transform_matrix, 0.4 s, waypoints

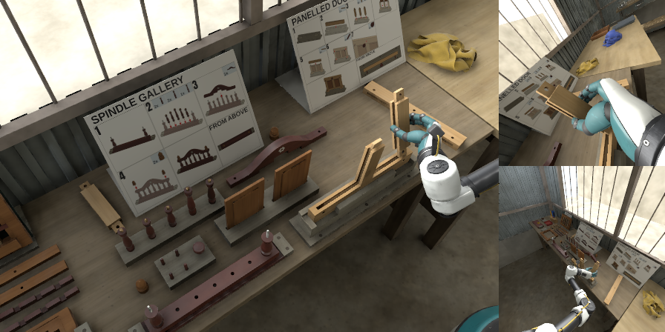R 206 -720 189, 2 -91 -41, -100 -2 -1, 33, tips 15 22 124, 23 70 126, 6 70 125, -10 43 56, -22 42 50. Base. Camera 935 -327 1051, -32 -48 -82, -83 56 0
matrix: 0.003 -1.000 0.024 0.206 -0.411 -0.024 -0.911 -0.720 0.912 -0.007 -0.411 0.189; gripper: 0.033; thumb: 0.015 0.022 0.124; index: 0.023 0.070 0.126; middle: 0.006 0.070 0.125; ring: -0.010 0.043 0.056; little: -0.022 0.042 0.050
base: 0.000 0.000 0.000

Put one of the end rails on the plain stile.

matrix: 0.000 -1.000 0.026 0.206 -0.347 -0.024 -0.938 -0.718 0.938 -0.009 -0.347 0.188; gripper: 0.018; thumb: 0.017 0.044 0.118; index: 0.023 0.058 0.123; middle: 0.006 0.059 0.121; ring: -0.010 0.042 0.056; little: -0.021 0.041 0.051
base: -0.001 0.001 0.002
